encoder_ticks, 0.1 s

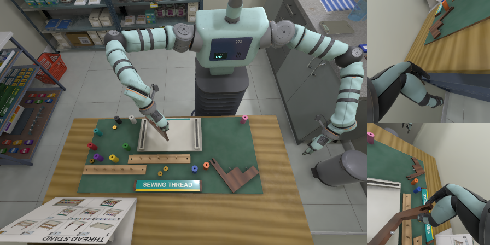R joints 83 91 -74 105 129 -70 3, 465 -322 282, -8 -12 -99, 69 71 -14, 14, tips 13 20 104, 13 55 105, 5 37 52. L joints 51 78 -72 82 131 -39 -37, 499 395 64, 0 -1 -100, -75 66 0, 34, tips 13 -8 105, 13 -71 106, 5 -37 62. Torso joints 329. Base. Camera 787 -196 913, -48 -5 -88, 0 100 -5
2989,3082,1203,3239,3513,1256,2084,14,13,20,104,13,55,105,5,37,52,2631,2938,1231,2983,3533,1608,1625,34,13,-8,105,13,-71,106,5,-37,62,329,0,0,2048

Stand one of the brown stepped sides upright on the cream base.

2979,3124,1187,3244,3437,1276,2189,1,17,52,91,19,24,89,5,38,52,2631,2938,1231,2982,3533,1608,1625,33,13,-8,105,13,-71,106,5,-37,62,329,0,0,2048
